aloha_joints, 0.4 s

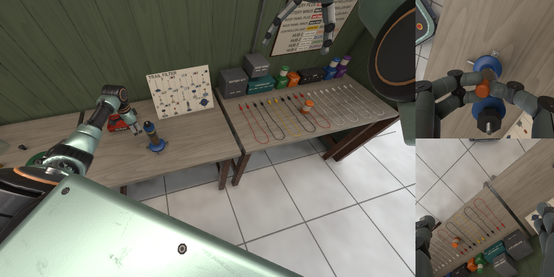R joints 112 -20 4 8 -115 -68, 622 -19 671, 0 0 -100, 0 100 0, 126, tips 0 -75 146, 12 74 147, -12 74 147. L joints 17 46 71 44 -93 -134, 468 561 215, -1 -1 -100, 50 87 -1, 3, tips 0 12 129, 12 -10 131, -12 -7 131. Torso joints 893. Base. Camera 123 29 865, 54 21 -81, 37 -93 0
[0.295, 0.795, 1.233, 0.761, -1.631, -2.330, 0.03, 0.000, 0.012, 0.129, 0.012, -0.010, 0.131, -0.012, -0.007, 0.131, 1.949, -0.346, 0.077, 0.138, -2.002, -1.189, 1.00, 0.000, -0.075, 0.146, 0.012, 0.074, 0.147, -0.012, 0.074, 0.147, 0.893, 0.000, 0.000, 0.000]

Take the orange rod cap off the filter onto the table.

[0.008, 0.892, 1.235, 0.934, -1.387, -2.350, 0.00, 0.000, 0.006, 0.127, 0.012, -0.004, 0.128, -0.012, -0.002, 0.129, 1.945, -0.345, 0.081, 0.136, -2.003, -1.190, 1.00, 0.000, -0.075, 0.146, 0.012, 0.074, 0.147, -0.012, 0.074, 0.147, 0.894, 0.000, 0.000, 0.000]
